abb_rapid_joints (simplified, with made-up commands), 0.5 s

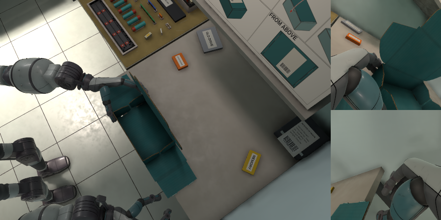R joints 14 12 6 113 -22 -43 111, 675 -392 -16, 86 22 -47, 24 -97 -1, 36, tips 22 30 153, 30 86 154, 6 86 155. L joints 28 19 -24 111 32 -32 65, 680 -24 43, 25 -90 -36, -97 -26 -1, 119, tips 22 9 152, 30 -139 147, 7 -139 150. Torso joints 465. Base. Camera 753 -398 934, 6 33 -94, 94 -34 -6
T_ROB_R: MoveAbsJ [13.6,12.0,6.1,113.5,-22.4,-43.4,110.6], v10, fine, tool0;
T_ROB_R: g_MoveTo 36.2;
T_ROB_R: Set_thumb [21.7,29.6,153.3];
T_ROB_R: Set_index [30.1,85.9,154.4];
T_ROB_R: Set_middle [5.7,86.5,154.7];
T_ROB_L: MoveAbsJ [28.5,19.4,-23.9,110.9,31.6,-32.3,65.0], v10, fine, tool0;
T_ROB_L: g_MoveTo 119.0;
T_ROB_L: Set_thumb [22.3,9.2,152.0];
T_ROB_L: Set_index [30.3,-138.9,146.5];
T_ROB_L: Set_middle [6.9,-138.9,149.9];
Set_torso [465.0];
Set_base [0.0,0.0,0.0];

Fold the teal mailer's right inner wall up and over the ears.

T_ROB_R: MoveAbsJ [17.7,13.9,4.1,112.7,-20.1,-48.2,111.8], v80, fine, tool0;
T_ROB_R: Set_thumb [21.6,29.8,153.3];
T_ROB_R: Set_index [29.6,85.5,154.4];
T_ROB_R: Set_middle [5.7,87.0,154.6];
T_ROB_L: MoveAbsJ [28.4,19.2,-23.9,110.6,31.5,-32.2,65.0], v10, fine, tool0;
T_ROB_L: g_MoveTo 112.7;
T_ROB_L: Set_thumb [19.4,-23.4,154.4];
T_ROB_L: Set_index [29.3,-129.9,149.5];
T_ROB_L: Set_middle [6.7,-119.9,153.0];
Set_base [0.1,-0.1,0.0];
